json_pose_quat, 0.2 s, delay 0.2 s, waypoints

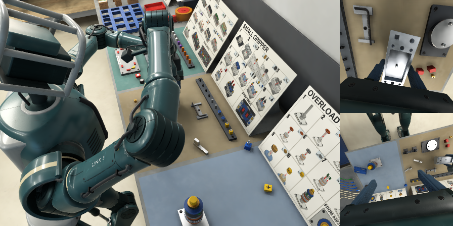R 352 -33 388, 0 0 -100, 0 100 0, 110. L 451 339 74, 0 1 -100, -99 15 0, 58. Base. Camera 225 -674 938, 15 71 -69, 96 -27 -7
{"right": {"position": [0.352, -0.033, 0.388], "rotation": [0.000, -0.001, -1.000, 0.000], "gripper": 0.110}, "left": {"position": [0.451, 0.339, 0.074], "rotation": [0.002, -0.652, 0.759, 0.005], "gripper": 0.058}, "base": [0.000, 0.000, 0.000]}

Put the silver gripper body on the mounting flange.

{"right": {"position": [0.351, -0.033, 0.388], "rotation": [0.000, 0.000, -1.000, -0.001]}, "left": {"position": [0.429, 0.317, 0.095], "rotation": [0.000, -0.654, 0.756, 0.001], "gripper": 0.048}}
